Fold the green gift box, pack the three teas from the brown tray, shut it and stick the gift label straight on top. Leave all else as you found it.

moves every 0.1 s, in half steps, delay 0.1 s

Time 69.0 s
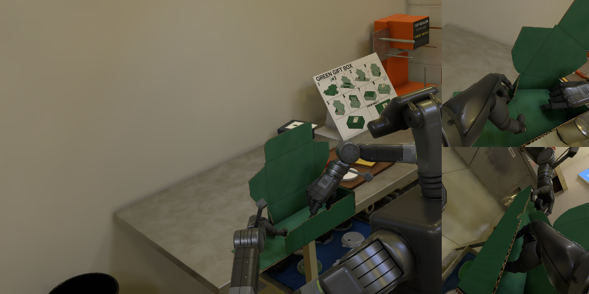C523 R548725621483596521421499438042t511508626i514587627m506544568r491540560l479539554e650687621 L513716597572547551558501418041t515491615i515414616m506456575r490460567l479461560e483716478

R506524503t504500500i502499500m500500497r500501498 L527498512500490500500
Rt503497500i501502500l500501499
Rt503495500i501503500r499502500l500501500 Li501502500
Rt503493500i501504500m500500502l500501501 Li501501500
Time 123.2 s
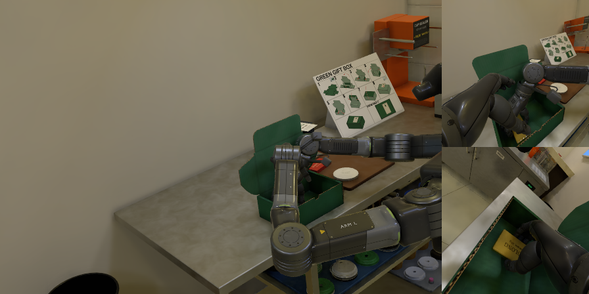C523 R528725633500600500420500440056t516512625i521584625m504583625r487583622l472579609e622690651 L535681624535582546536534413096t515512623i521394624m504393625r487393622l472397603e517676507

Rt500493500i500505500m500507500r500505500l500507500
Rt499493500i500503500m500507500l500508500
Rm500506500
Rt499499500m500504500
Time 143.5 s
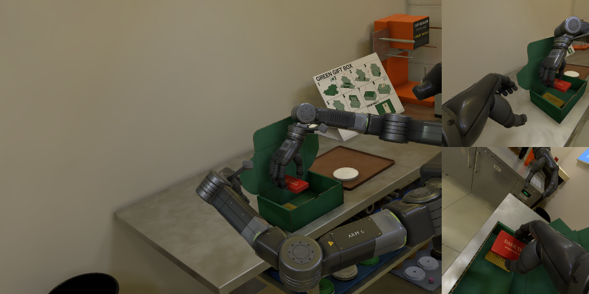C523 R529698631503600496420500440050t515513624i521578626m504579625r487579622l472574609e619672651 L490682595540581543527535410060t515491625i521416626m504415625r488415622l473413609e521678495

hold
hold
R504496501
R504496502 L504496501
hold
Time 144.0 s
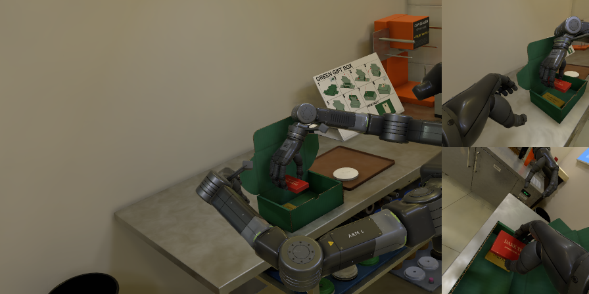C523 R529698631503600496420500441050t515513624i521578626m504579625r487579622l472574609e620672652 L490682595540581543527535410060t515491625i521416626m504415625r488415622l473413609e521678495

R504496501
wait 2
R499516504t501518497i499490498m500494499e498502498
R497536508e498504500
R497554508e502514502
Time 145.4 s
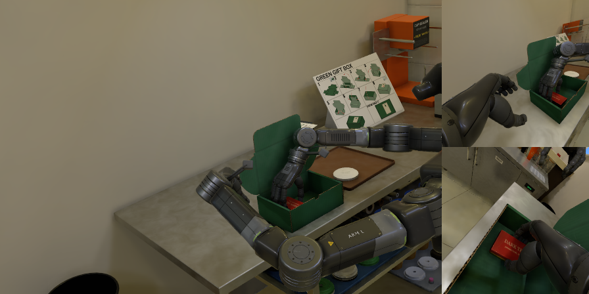C523 R528719632503600496420500441050t515513624i521578625m504578625r487579622l472574609e621681653 L490682595540581543527535410060t515491625i521416626m504415625r488415622l473413609e521678495

Rt500499500i500501500m500501500r500501500l500501500
Rt500499500m500502500r500502500l500502500
Rt500499500i500502500m500502500r500503500l500503500
Rt500498500i500502500m500503500r500503500l500503500
Rt500495500i500506500m500505500r500506500l500507500
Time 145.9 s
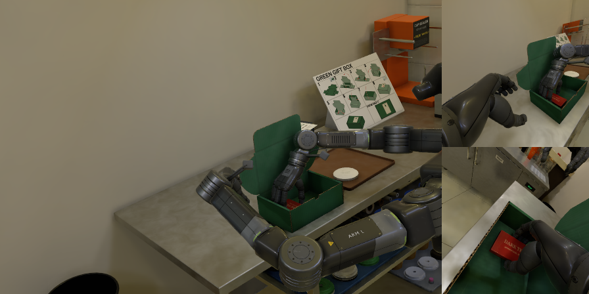C523 R528721632503600496420500441054t515511624i521580625m504580625r487581622l472576609e622682653 L490682595540581543527535410060t515491625i521416626m504415625r488415622l473413609e521678495

Rt500495500i500507500m500506500r500506500l500512500
hold
Rt500499500
R502496498l501501500
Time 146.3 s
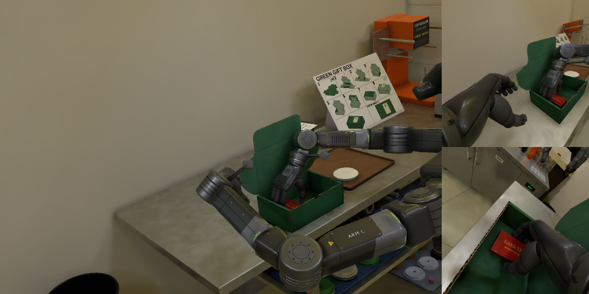C523 R528721632503600496420500441065t515506624i521587625m504586625r487587622l472589609e622682653 L490682595540581543527535410060t515491625i521416626m504415625r488415622l473413609e521678495

R502480498
R504458501
R504432501
R504414499
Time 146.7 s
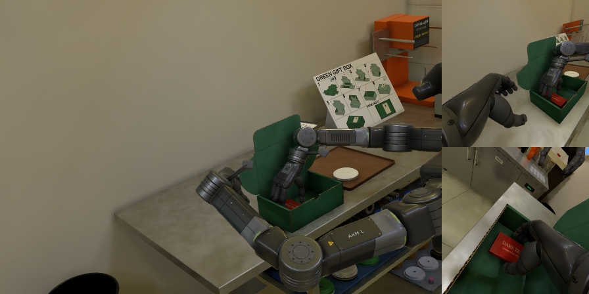C523 R528717632503600496420500441066t515506624i521587625m504587625r487588622l473588609e621680653 L490682595540581543527535410060t515491625i521416626m504415625r488415622l473413609e521678495

R504408499e491444493
R510416503t500498500i500503500m500503500r500503500l499504499
R521436511500504500500t500492500i500509500m500509500r500509500l499508497
R534456519500510500500t500487500i500513500m500514500r500513500l499511495
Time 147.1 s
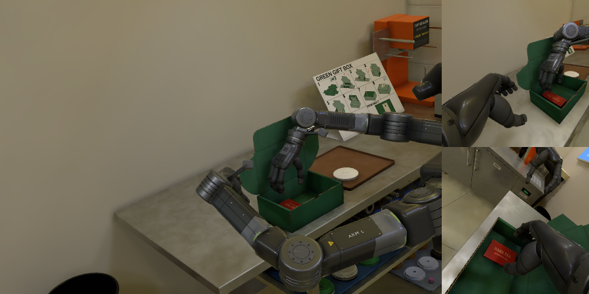C523 R529702632503600496420500441066t515506624i521587625m504587625r487588622l473588609e620670653 L490681595540581543527535410060t515491625i521416626m504415625r488415622l473413609e521678495

R554476531500518500500t500484498i500512499m500516500r500515500l500512494
R573488542502522500500i500508499r500511499
R590496552502528500500t500495499i500505499e592506568
R600498555502530500500e603504564
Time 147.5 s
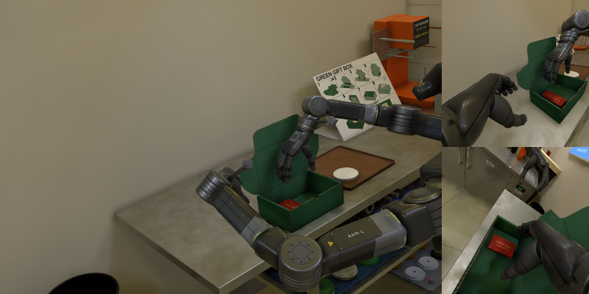C523 R539694639502600496413500450096t515489623i521603625m504605625r487605622l472603603e631670662 L490682595540581543527535410060t515491625i521416626m504415625r488415622l473413609e520678495

R603498558500532500500e608504554
R603498558500532500500e607504544
R605498558500532498500e609504534
R603500562502534498500e608502526
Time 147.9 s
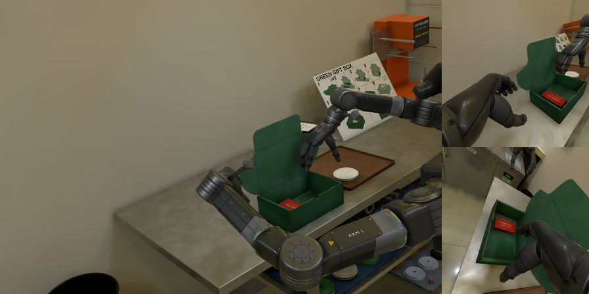C523 R560694651501600497404500472096t515488623i521606624m504606625r487607621l472604602e655670674 L490681595540581543527535410060t515491625i521416626m504415625r488415622l473413609e521678495

R594500569502538498500e603500517
R584506580502544498500e593502510
R569508588502552500500e578500502
R551514587502554500500e557500499
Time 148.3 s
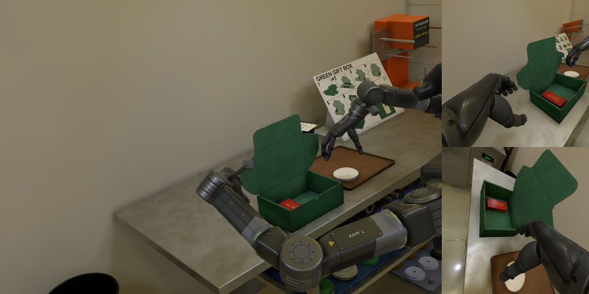C523 R580695665500600498400500500096t515488623i521606624m504606625r487607621l472604602e677671678 L490682595540581543527535410060t515491625i521416626m504415625r488415622l473413609e520678495

R532522579502548500500 L502498500
R514530564502536498500
R496540548502524498500
R486550532502514500500
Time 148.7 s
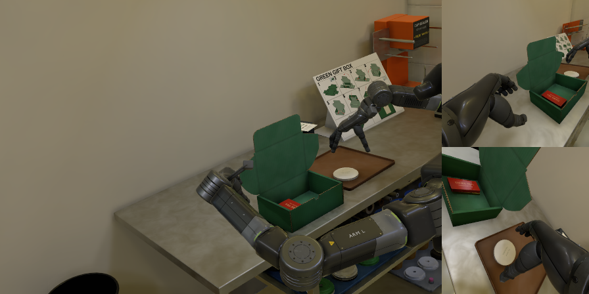C523 R587699680500600499405500531096t515488623i521606624m504606625r487607621l472604602e686672678 L490682595540581543527535410060t515491625i521416626m504415625r488415622l473413609e520678495

R483548520
R484536512502502500500
R491518505
R498506500
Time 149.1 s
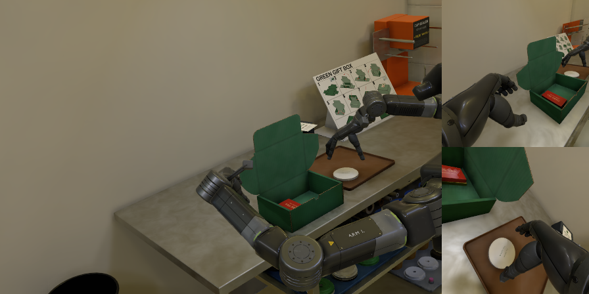C523 R584708687500600500408500540096t515488623i521606624m504606625r487607621l472604602e683676678 L490682595540581543527535410060t515491625i521416626m504415625r488415622l473413609e520678495

hold
hold
R502524498
R502548498
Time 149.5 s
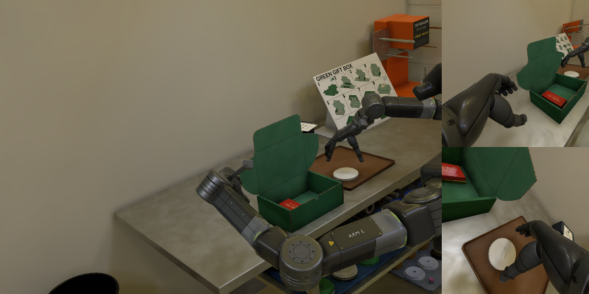C523 R583710687500600500408500540096t515488623i521606624m504606625r487607621l472604602e683676678 L490682595540581543527535410060t515491625i521416626m504415625r488415622l473413609e520678495

R504558501
R502548500
R502540498e502512498
R502528498t500502501i500498501m500497500r500496500l500499501
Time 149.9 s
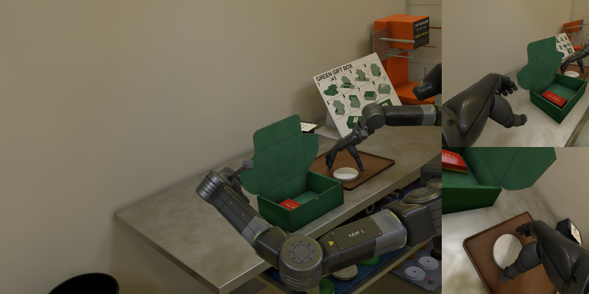C523 R583720687500600500408500540096t515488623i521606624m504606625r487607621l472604602e684681678 L490682595540581543527535410060t515491625i521416626m504415625r488415622l473413609e520678495

R502514500t500508501i500492501m500491500r500490500l500495503
Rt500512501i500489501m500488500r500487500l500492504
Rt500513501i500488500m500488500r500488500l500492504
Rt500503501i500500501m500501500r500497500l500497502
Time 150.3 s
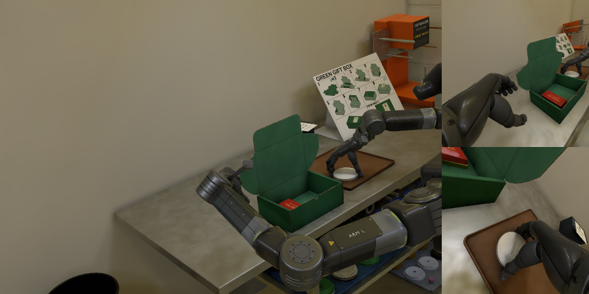C523 R583725687500600500408500540093t515492624i521599626m504600625r487600621l472601604e684682678 L490682595540581543527535410060t515491625i521416626m504415625r488415622l473413609e520678495

Rt500509504i500498502m500501501
Rt500516504i499494502m500499501
Ri499490501m500496500
R502496500
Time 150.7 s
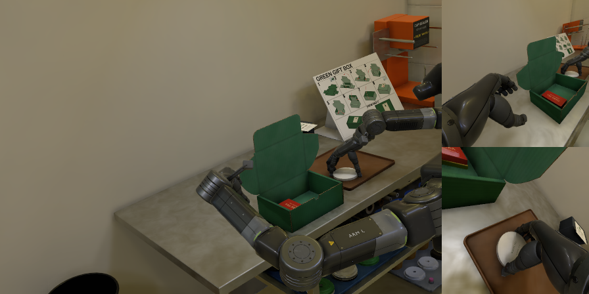C523 R583725687500600500408500540086t515498626i521598626m504599626r487594621l472594607e684682678 L490682595540581543527535410060t515491625i521416626m504415625r488415622l473413609e520678495

R502480500t500512501
R502458498t500513501m500496500
R506440497
R511430495t501513501i500490501m500495500l500501500
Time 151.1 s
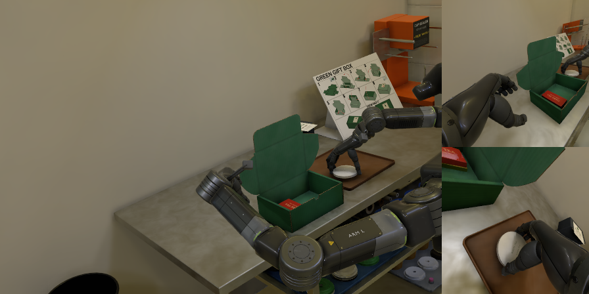C523 R583723687500600500408500540084t515498626i521597626m504598625r487594621l472594607e684681678 L490682595540581543527535410060t515491625i521416626m504415625r488415622l473413609e520678495

R521424491
R526424485500502500500t501514501r500499500
R521434475500506500500e508468501
R511448463498510500500m500495500l500499501e494470501
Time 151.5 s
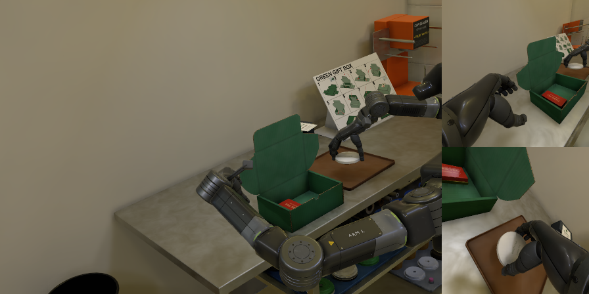C523 R586707685500600501408500540083t515498625i521596626m504597625r487594621l472595607e686675678 L490682595540581543527535410060t515491625i521416626m504415625r488415622l473413609e520678495

R495462447498518500500
R479472431500524500500
R461478414500530500500
R447482408500532500500
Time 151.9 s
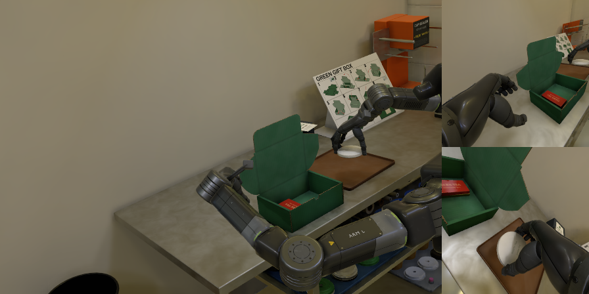C523 R585698675500600500414500551083t515498625i521596626m504597625r487594621l473592608e682670678 L490682595540581543527535410060t515491625i521416626m504415625r488415622l473413609e520678495

R430490416500530500500
R417496427500528500500e375476472
R408502434500524500500e376480462
R407502442500520500500e381484452
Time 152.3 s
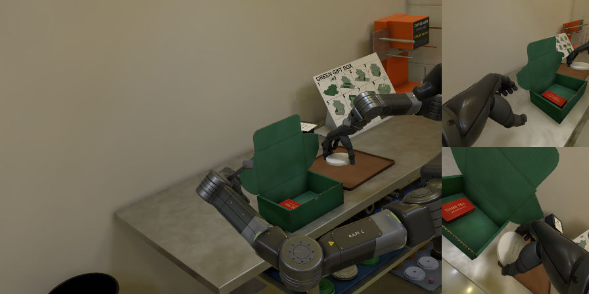C523 R571696657500600500428500569083t515498625i521596626m504597625r487594621l473592608e658666675 L490682595540581543527535410060t515491625i521416626m504415625r488415622l473413609e520678495

R412504448500518500500e392492448
R425502456500516500500e410494448
R444502465502512502500e435496457
R463502477502508502500e457498470
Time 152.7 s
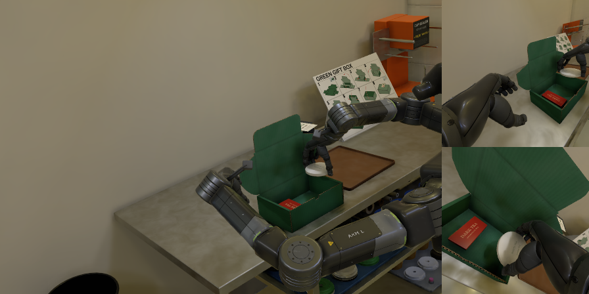C523 R552697646501600500438501578083t515498625i521596626m504597625r487594621l473592608e636663665 L490682595540581543527535410060t515491625i521416626m504415625r488415622l473413609e520678495

R483498490
hold
hold
hold
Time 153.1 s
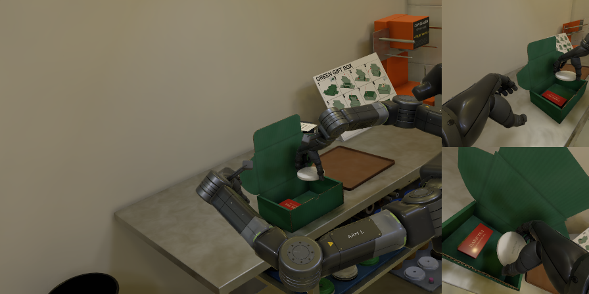C523 R546698643500600500441500581083t515498625i521596626m504597625r487594621l473592608e630663661 L490682595540581543527535410060t515491625i521416626m504415625r488415622l473413609e520678495

R499522504
R497548508
R499566508
R501570504
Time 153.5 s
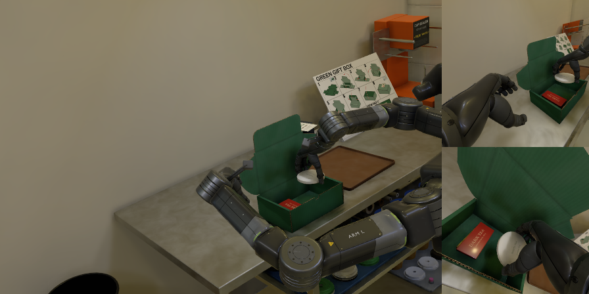C523 R546701644500600501440500580083t515498625i521596626m504597625r487594621l473592608e630666661 L490682595540581543527535410060t515491625i521416626m504415625r488415622l473413609e520678495

R502570500e502536502
R502564498e500530500
R502550500
R504538501
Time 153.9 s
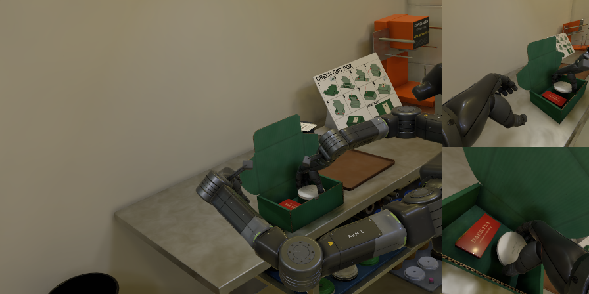C523 R545716645500600501440500580083t515498625i521596626m504597625r487594621l473592608e631673662 L490682595540581543527535410060t515491625i521416626m504415625r488415622l473413609e520678495

R504526501t500513501i499489501m501495501r500499500
R504522499t500510501i499492501m501496500
R502510500t500504500i500498500m500499500r501500500l500501500
Rt500500501i500501500m500501500r500501500
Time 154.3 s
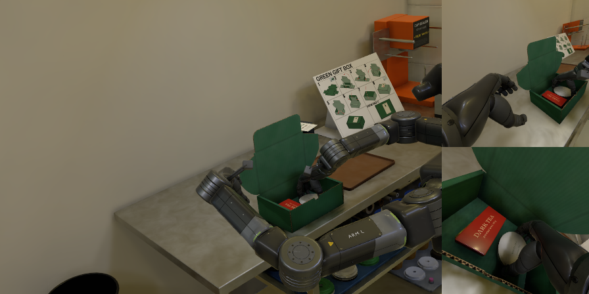C523 R546725644500600500440500580083t515498625i521596626m504597626r487593621l473592608e631677662 L490682595540581543527535410060t515491625i521416626m504415625r488415622l473413609e520678495

Rt500500501i500502500m500502500r500502500
Rt500499500i500502500m500502500r499503500l500502499
Rt500499500i500502501m500503500r500504500l500503499
Rt500498499i500503500m500503500r500504500l500503499
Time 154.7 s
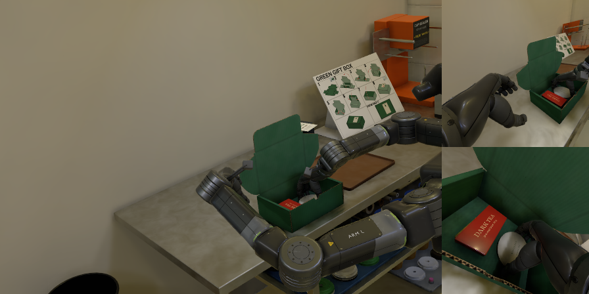C523 R546725645500600501440500580088t515495625i521598626m504598625r487594621l473593608e631677662 L490682595540581543527535410060t515491625i521416626m504415625r488415622l473413609e520678495

Rl500502499
R502496500t500498500i500502500m500503500r500506500l500504498
R502480500t500497500r500506500l500507497
R502460498i500501500
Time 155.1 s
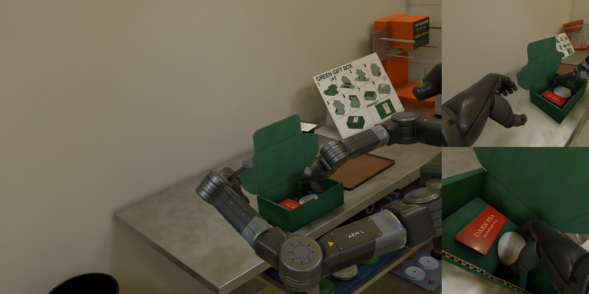C523 R546725645500600500440500580094t515493624i521602625m504602625r487600621l473596607e631677662 L490682595540581543527535410060t515491625i521416626m504415625r488415622l473413609e520678495

R504434499t500498500
R504416501e498454498
R506412503500498502500e502450500
R511418506498498504500t500504501i500497500m500498500r500496500e509458505
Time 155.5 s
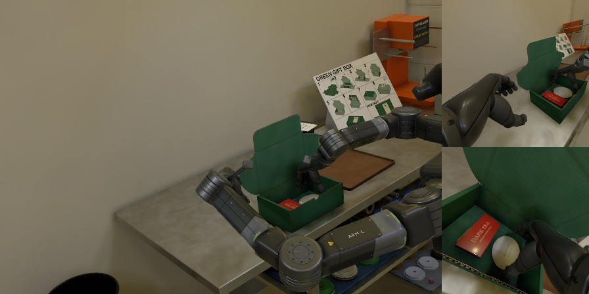C523 R546713645500600501440500580096t515490624i521603625m504603625r487604621l472603603e631671662 L490682595540581543527535410060t515491625i521416626m504415625r488415622l473413609e520678495

R526436514497494508500t500510500i500492500m500492500r500491500l500496502
R544446522496490514500t500513500i500488500m500488500r500487500l500493504
R566458535495484522500t500510500i500489500m500488500r500487500
R585460545492480529500t500509500i500490500m500488500r500494500l500495503
